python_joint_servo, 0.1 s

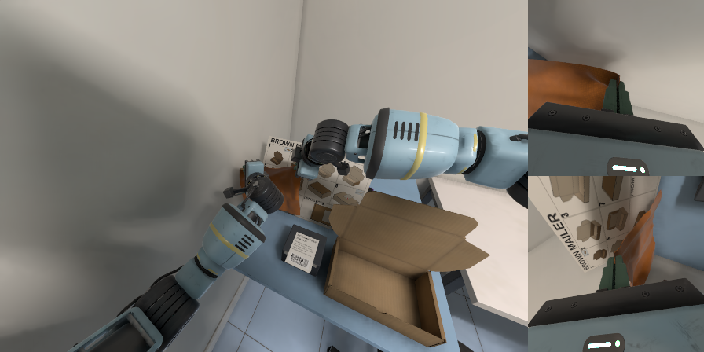R joints 124 30 -104 95 63 -59 -3, 649 -109 1022, 64 13 -76, -77 24 -60, 2. L joints 64 -7 -39 79 -43 -75 -40, 690 65 981, 90 33 -28, 30 -4 95, 2. Torso joints 436. Base. Camera 183 0 1359, 78 0 -63, 0 -100 0
right.servo_j([2.172, 0.526, -1.810, 1.659, 1.095, -1.030, -0.052])
right.gripper.move(0.002)
left.servo_j([1.116, -0.127, -0.679, 1.376, -0.742, -1.301, -0.691])
left.gripper.move(0.002)
torso.move(0.436)
base.move(0.000, 0.000, 0.000)

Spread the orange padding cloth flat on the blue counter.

right.servo_j([2.165, 0.501, -1.829, 1.690, 1.008, -1.096, 0.076])
right.gripper.move(0.000)
left.servo_j([1.215, -0.133, -0.619, 1.325, -0.538, -1.357, -0.961])
left.gripper.move(0.000)
